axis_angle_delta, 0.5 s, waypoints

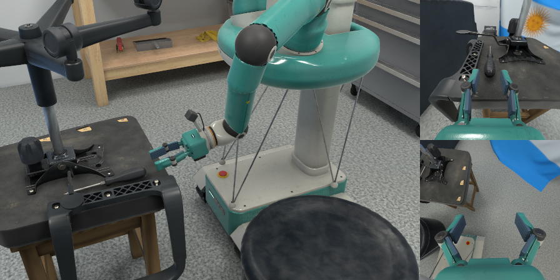R 458 -298 907, 65 12 -75, 19 -98 1, 96. L 560 278 627, 98 -2 -21, -2 -100 0, 44. Camera 794 1208 1284, -32 -78 -53, -92 39 -1

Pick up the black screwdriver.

right position: 0.0 0.0 0.0
left position: 2.7 -0.1 -2.0; rotation: 0.01 -1.00 -0.08 6.3
